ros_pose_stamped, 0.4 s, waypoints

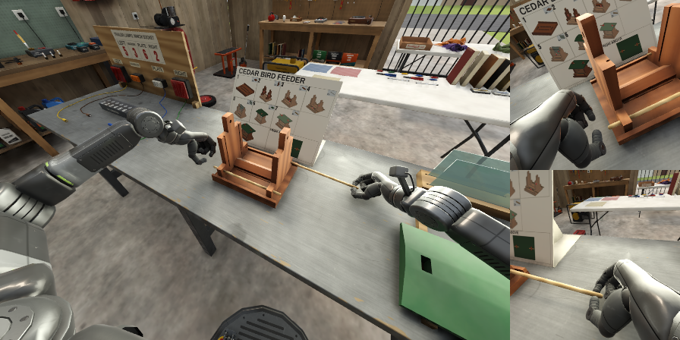R 552 -170 20, 17 64 -75, 97 -25 0, 0, tips 18 36 106, 19 54 108, 6 44 65, -10 42 59, -21 41 53. L 521 315 68, -8 -30 -95, -97 26 0, 8, tips 18 -30 106, 18 -63 108, 7 -43 74, -10 -40 66, -22 -39 59. Base. Head 16 40. Camera 124 23 480, 67 21 -71, 27 -96 -3
right_pose: {position: {x: 0.5516, y: -0.1703, z: 0.0199}, orientation: {x: -0.737, y: -0.575, z: -0.281, w: 0.216}}
right_gripper: {position: 0.0000}
right_thumb: {thumb_x: 0.0178, thumb_y: 0.0361, thumb_z: 0.1057}
right_index: {index_x: 0.0188, index_y: 0.0544, index_z: 0.1079}
right_middle: {middle_x: 0.0061, middle_y: 0.0444, middle_z: 0.0653}
right_ring: {ring_x: -0.0104, ring_y: 0.0419, ring_z: 0.0587}
right_little: {little_x: -0.0215, little_y: 0.0407, little_z: 0.0528}
left_pose: {position: {x: 0.5213, y: 0.3149, z: 0.0685}, orientation: {x: 0.603, y: -0.782, z: 0.094, w: 0.124}}
left_gripper: {position: 0.0081}
left_thumb: {thumb_x: 0.0176, thumb_y: -0.0303, thumb_z: 0.1065}
left_index: {index_x: 0.0176, index_y: -0.0634, index_z: 0.1081}
left_middle: {middle_x: 0.0066, middle_y: -0.0434, middle_z: 0.0743}
left_ring: {ring_x: -0.0098, ring_y: -0.0399, ring_z: 0.0659}
left_little: {little_x: -0.0218, little_y: -0.0395, little_z: 0.0591}
base: {forward: 0.0000, left: 0.0000, turn_left: 0.000}
head: {pan: 0.273, tilt: 0.695}

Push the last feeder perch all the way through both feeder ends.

right_pose: {position: {x: 0.5885, y: -0.0259, z: 0.0322}, orientation: {x: -0.745, y: -0.580, z: -0.261, w: 0.204}}
right_gripper: {position: 0.0001}
right_thumb: {thumb_x: 0.0181, thumb_y: 0.0392, thumb_z: 0.1048}
right_index: {index_x: 0.0192, index_y: 0.0514, index_z: 0.1061}
right_middle: {middle_x: 0.0060, middle_y: 0.0445, middle_z: 0.0653}
right_ring: {ring_x: -0.0106, ring_y: 0.0422, ring_z: 0.0587}
right_little: {little_x: -0.0211, little_y: 0.0407, little_z: 0.0529}
left_pose: {position: {x: 0.5213, y: 0.3153, z: 0.0684}, orientation: {x: 0.603, y: -0.782, z: 0.094, w: 0.124}}
left_gripper: {position: 0.0083}
left_index: {index_x: 0.0173, index_y: -0.0633, index_z: 0.1081}
left_middle: {middle_x: 0.0065, middle_y: -0.0435, middle_z: 0.0745}
left_ring: {ring_x: -0.0098, ring_y: -0.0403, ring_z: 0.0660}
left_little: {little_x: -0.0216, little_y: -0.0395, little_z: 0.0592}
base: {forward: 0.0002, left: 0.0002, turn_left: 0.000}
